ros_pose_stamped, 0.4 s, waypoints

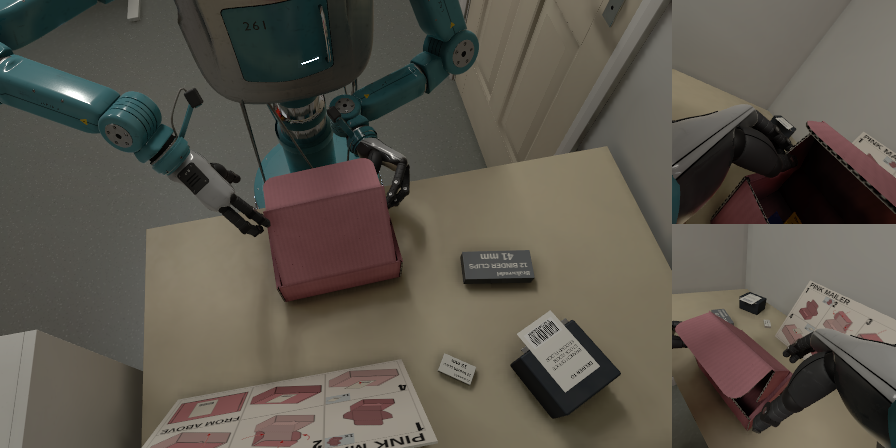R 482 -97 213, -16 39 -91, 93 37 0, 94, tips 15 -8 124, 21 101 125, 4 101 125. L 478 143 124, 95 -29 -10, -30 -95 -10, 0, tips 16 -39 124, 21 -53 126, 5 -53 124. Base. Camera 913 48 916, -45 0 -89, 15 99 -8
right_pose: {position: {x: 0.4824, y: -0.0969, z: 0.2130}, orientation: {x: -0.547, y: -0.809, z: -0.120, w: 0.178}}
right_gripper: {position: 0.0942}
right_thumb: {thumb_x: 0.0147, thumb_y: -0.0080, thumb_z: 0.1243}
right_index: {index_x: 0.0209, index_y: 0.1012, index_z: 0.1254}
right_middle: {middle_x: 0.0039, middle_y: 0.1013, middle_z: 0.1255}
left_pose: {position: {x: 0.4782, y: 0.1429, z: 0.1241}, orientation: {x: 0.728, y: -0.147, z: 0.667, w: 0.067}}
left_gripper: {position: 0.0000}
left_thumb: {thumb_x: 0.0157, thumb_y: -0.0387, thumb_z: 0.1241}
left_index: {index_x: 0.0210, index_y: -0.0531, index_z: 0.1259}
left_middle: {middle_x: 0.0048, middle_y: -0.0527, middle_z: 0.1237}
base: {forward: 0.0000, left: 0.0000, turn_left: 0.000}

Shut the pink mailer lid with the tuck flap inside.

right_pose: {position: {x: 0.4903, y: 0.0035, z: 0.2131}, orientation: {x: -0.633, y: -0.765, z: 0.029, w: 0.117}}
right_thumb: {thumb_x: 0.0148, thumb_y: -0.0080, thumb_z: 0.1245}
right_index: {index_x: 0.0208, index_y: 0.1003, index_z: 0.1254}
right_middle: {middle_x: 0.0039, middle_y: 0.1007, middle_z: 0.1254}
left_pose: {position: {x: 0.4782, y: 0.1429, z: 0.1236}, orientation: {x: 0.727, y: -0.150, z: 0.666, w: 0.068}}
left_thumb: {thumb_x: 0.0139, thumb_y: -0.0533, thumb_z: 0.1188}
left_index: {index_x: 0.0196, index_y: -0.0389, index_z: 0.1198}
left_middle: {middle_x: 0.0048, middle_y: -0.0511, middle_z: 0.1229}
base: {forward: 0.0000, left: 0.0002, turn_left: 0.000}
